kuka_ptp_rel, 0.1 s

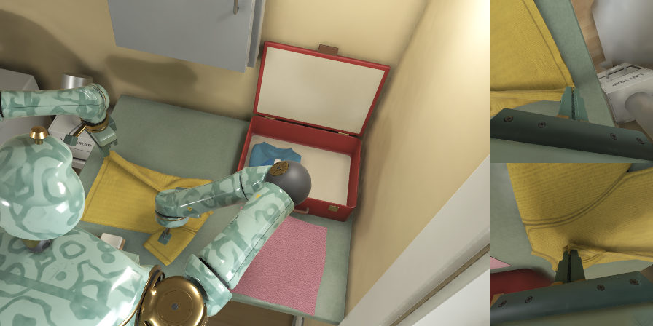R joints 116 29 -131 135 -164 80 -87, 448 -124 27, 55 6 -84, -12 99 -1, 3. L joints 98 33 -94 94 118 -101 58, 530 145 49, -1 0 -100, 57 82 -1, 2. Torso joints 251. Base. Camera -136 -354 1114, 57 8 -81, 25 -96 8

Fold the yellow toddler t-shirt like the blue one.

R: GRIP(2.5)
L: PTP_REL {A1 0.03, A2 0.46, A3 -0.10, A4 1.34, A5 -0.28, A6 0.13, A7 0.44}
